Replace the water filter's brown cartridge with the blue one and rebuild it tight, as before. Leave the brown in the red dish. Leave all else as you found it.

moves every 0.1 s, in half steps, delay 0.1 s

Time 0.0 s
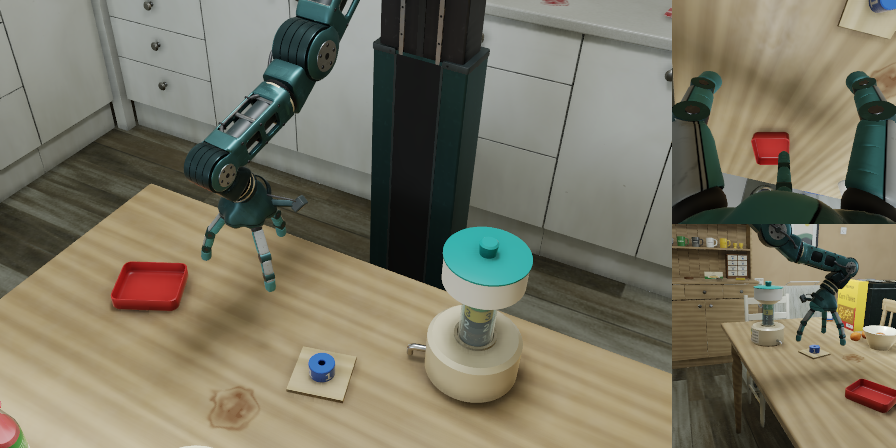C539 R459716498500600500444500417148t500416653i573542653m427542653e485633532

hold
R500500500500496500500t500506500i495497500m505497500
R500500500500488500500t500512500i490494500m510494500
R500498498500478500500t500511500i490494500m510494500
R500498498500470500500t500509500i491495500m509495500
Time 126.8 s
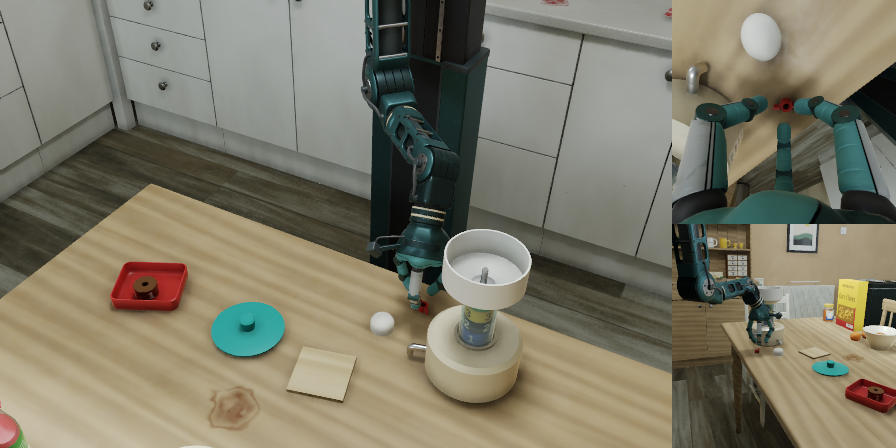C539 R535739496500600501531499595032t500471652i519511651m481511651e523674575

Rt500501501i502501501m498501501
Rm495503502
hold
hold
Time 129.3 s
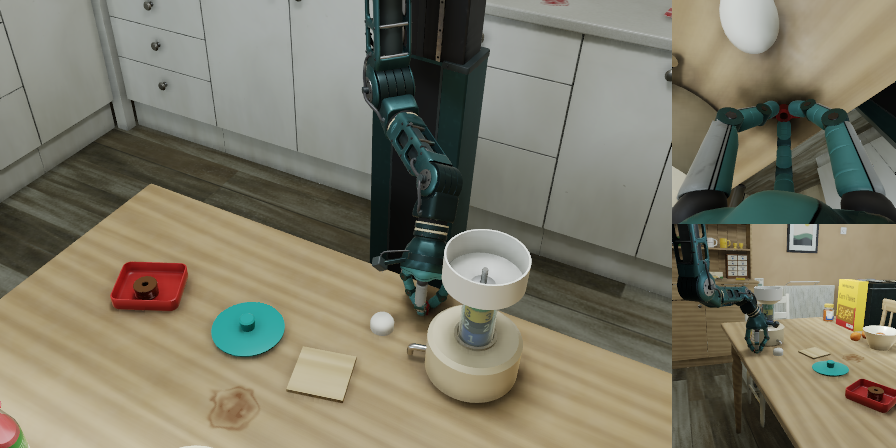C539 R538747497500600500528500596016t500485653i513508653m485509653e523674575

R500492500
R500480500i491495495
R500452500500496500500
R500424500500492500500
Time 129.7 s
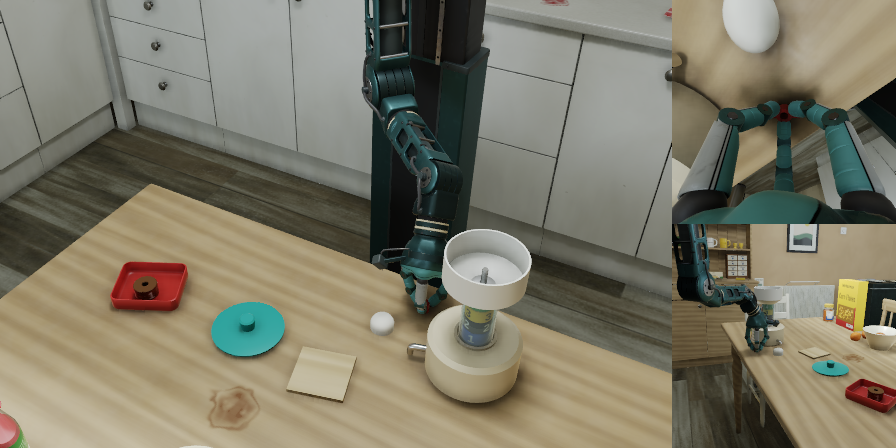C539 R538745497500600500528500596015t500485653i513507653m485509653e523674576

R500402500500492500500
R498392500500492500500t500509496i489494494m513492494
R500388500500490500500t500510495i488493493m514492493
R500388498502490500500t500511495i487493493m514491492
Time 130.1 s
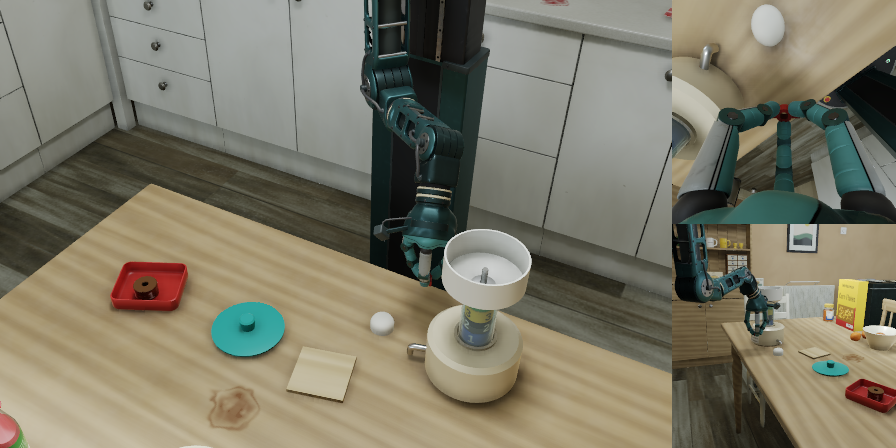C539 R538728497500600500524500597015t500485653i513507653m485509653e523674577

R504388493502490500500
R507390485502490500500
R513394474502490500500
R520398463500490500500
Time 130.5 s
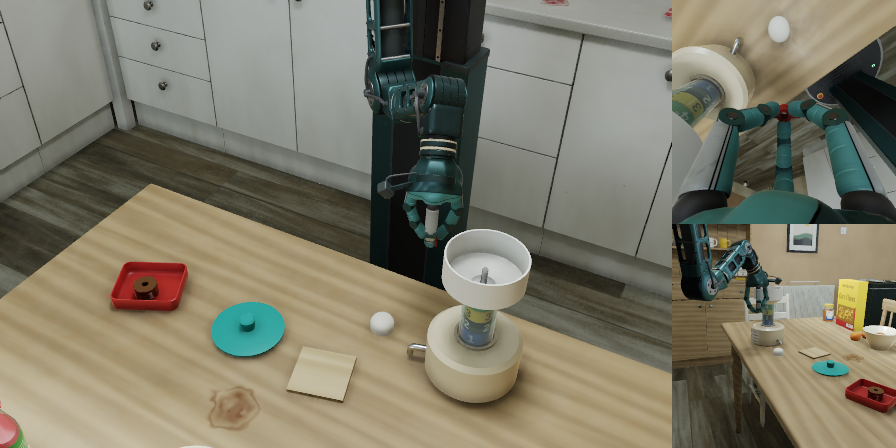C539 R538701496500600500515500599014t500486653i513507652m485508653e525673570

R526404450500492500500
R532414439502492500500
R538434430502490500500
R542458423500490500500
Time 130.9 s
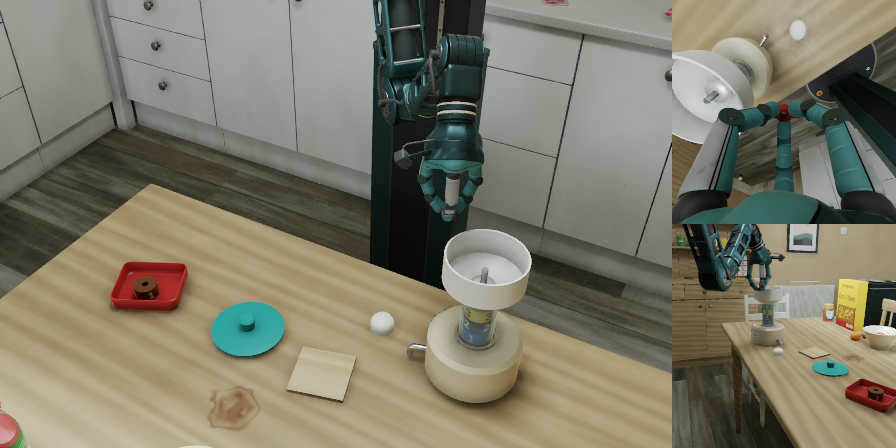C539 R544680486500600500509500600014t500486653i513507652m485508653e531667550

R545488415500490500500
R545512415500492500500
R536522434498494498500
R525522454498496498500
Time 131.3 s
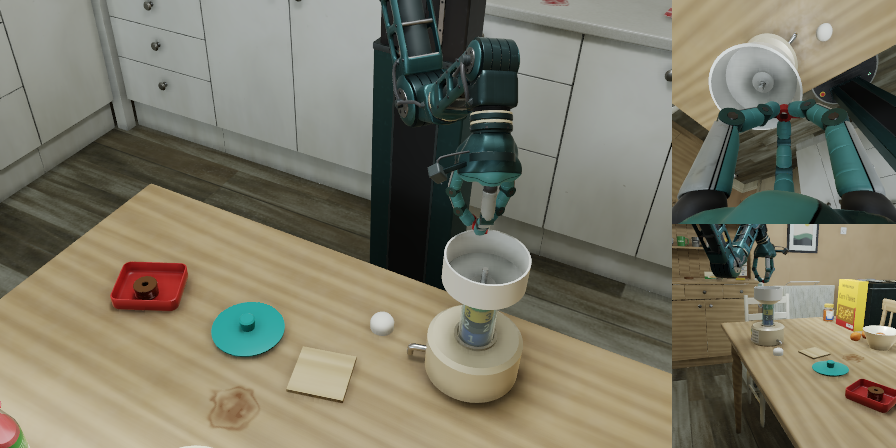C539 R553676468499600501501499600014t500486653i513507652m485508653e537658535

R513514478498498500500
R503504495
hold
hold
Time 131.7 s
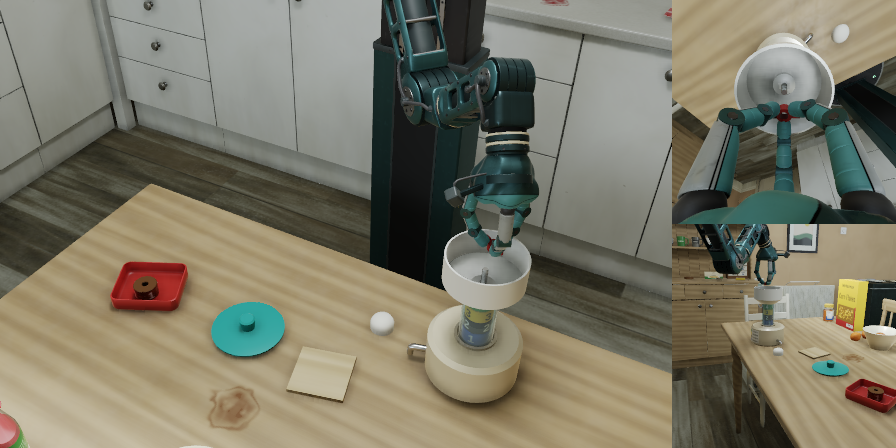C539 R557679462500600501499499600014t500486653i513507652m485508653e539656532

hold
hold
hold
R491502494
R485508491
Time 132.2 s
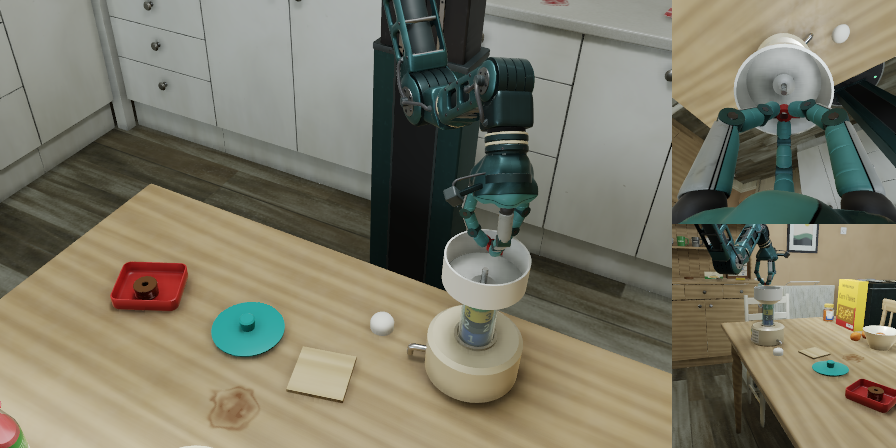C539 R557679462500600500499500600014t500486653i513507652m485508653e538656532

R489520494
R496532499
R500534500
R500528500
